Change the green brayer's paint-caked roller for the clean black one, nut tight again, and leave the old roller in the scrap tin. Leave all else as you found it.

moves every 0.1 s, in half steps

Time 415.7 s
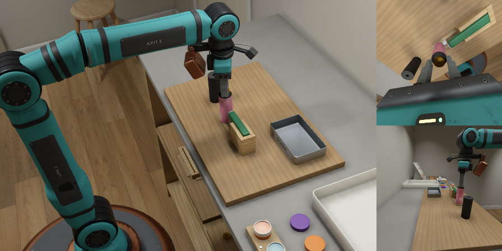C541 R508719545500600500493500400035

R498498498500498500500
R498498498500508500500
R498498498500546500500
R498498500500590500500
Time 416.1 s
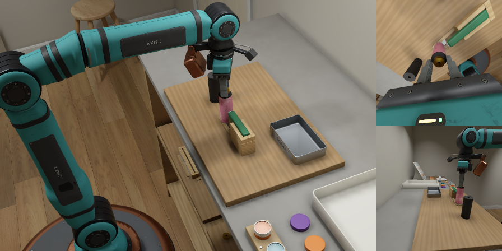C541 R508719545500600500477500403035

R498498500500622500500
R498498501500632500500
R497498499500634500500
R499498499500634500500
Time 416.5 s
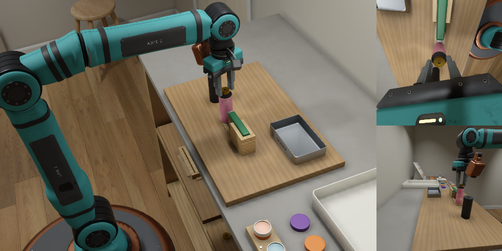C541 R508719545500600500413500450035

R498498499500632500500
R498498499501632498500
R498498500500632498500
R498498500500634498500
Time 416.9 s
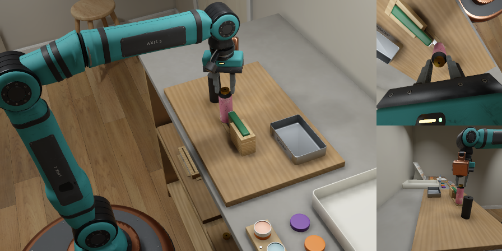C541 R508719545500600500405500530035

R498498498500634500500
R497498499500634500500
R497498500500632500500
R497498500500632500500
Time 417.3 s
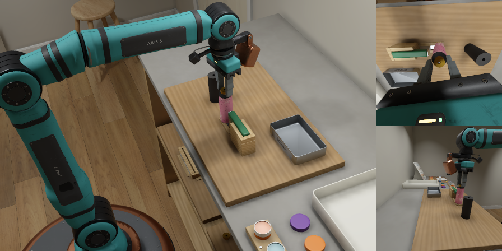C541 R508719545500600500459500591035

R498498499501632498500
R498498499501634498500
R498498500500634500500
R498498500500632500500
